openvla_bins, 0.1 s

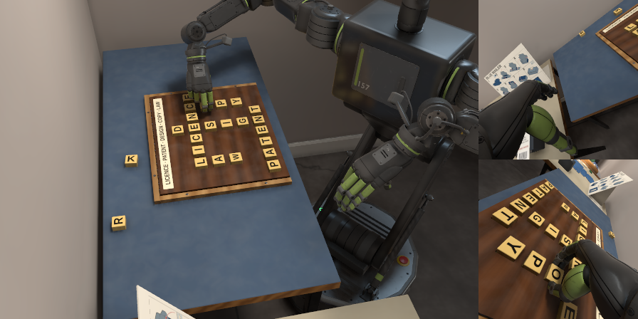R -107 -177 1560, 0 70 71, 18 70 -69, 29, tips 15 24 124, 24 69 125, 6 69 125, -10 42 56, -22 42 51. L 268 70 1052, -1 71 70, 95 -22 24, 96, tips 15 12 123, 21 -106 124, 4 -106 125, -13 -107 122, -28 -104 102. Base. Camera 1016, 0 -70 -71

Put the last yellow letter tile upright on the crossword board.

128 127 127 128 128 128 84 127 126 128 128 130 128 128 130 128 128 128 128 128 128 128 128 128 128 128 128 128 255 128 128 128 128 128 128 128 128 128 128 128 128 128 128 128 128 128 128
